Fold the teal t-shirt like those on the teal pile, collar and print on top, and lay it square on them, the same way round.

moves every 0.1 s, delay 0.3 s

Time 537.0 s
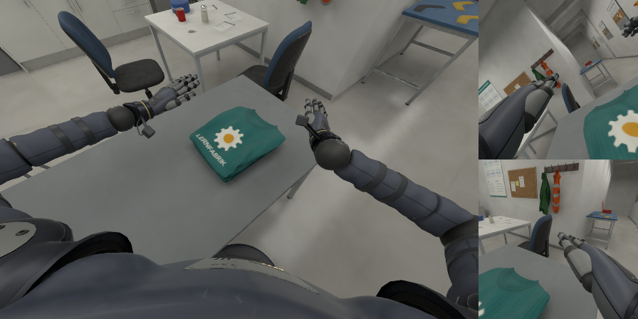C557 R547610357465573559562471573030t555604574i527644597m505653602r482645598l461621588e614596265 L452609380549574546450567445028t555396575i526359601m504347602r482355597l461378587e372569284 E508557

R494500504504506506500 L511500511495501497500
R495501504504506506500 L511500511494500497500
R495501504504506506500 L511499511494500497500
R494501504503506505500 L511500510494501496500l500499499
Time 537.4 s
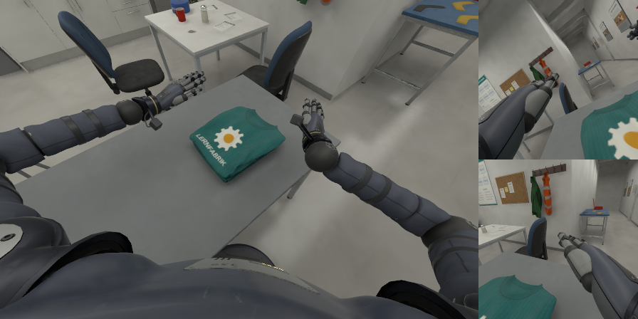C557 R544610359465567565570473566030t555604574i527644597m505653602r482645598l461621588e608601266 L457609384552575541452566442029t555396575i526359601m504347602r482355597l461378587e376567291 E508557

R494501504503506505500 L510500510493501496500l500500499
R494501504504506505500 L510500510492501496500
R494500504504506506500e487507504 L510500510492501496500l500499498
R495501504503506506500 L510500510492501496500
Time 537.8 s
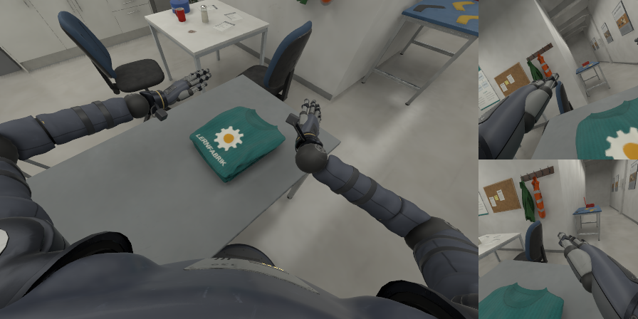C557 R542610361466561572578475558030t555604574i527644597m505653602r482645598l461621588e603606267 L462609389557575533454562436029t555396575i526359601m504347602r482355597l461378587e380565298 E508557

R495501504503506505500 L510500510492500495500
R494501504503506505500l500500499 L510500510491500495500
R494500504504506505500 L509500509490501495500
R494500504504506505500l500500499 L508499509490501494500
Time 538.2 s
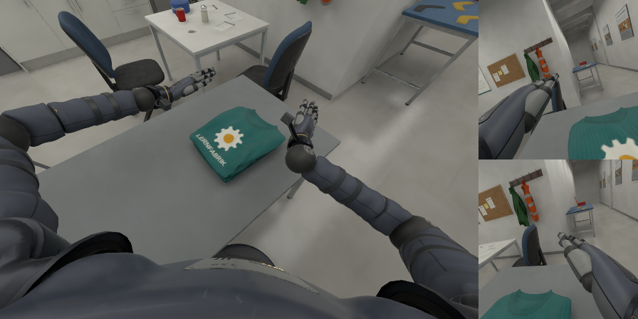C557 R540610363468554578584480550030t555604574i527644597m505653602r482645598l460621587e597610269 L466610393562575523457557430029t555396575i526359600m504347602r482355597l461377585e385562304 E508557

R495501504503506505500l499503496 L508500509489500494500
R495501503503506506500 L508501509489500494500
R495501503503505506500 L508501508489500494500
R494501504504505505500 L508501507488500494500
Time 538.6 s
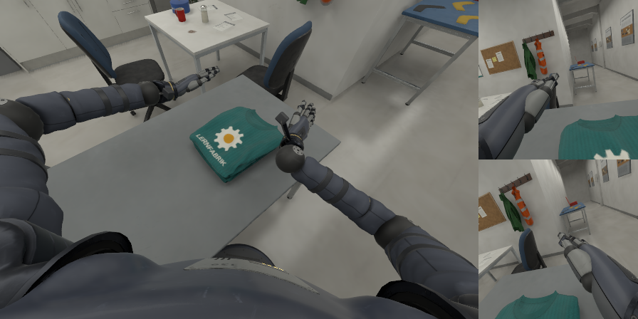C557 R538610365470548582589483542030t555604574i527644597m505653602r482645598l461619590e592612270 L470610396567573513461550423029t555396575i526359600m504347602r482355597l461377585e390560309 E508557

R495501504503506505500 L507500507487500494500
R494501504503506505500 L507501507487500493500
R494500504503505505500 L506501507487500492500
R494500503503505505500e488502504 L506502506486500492500
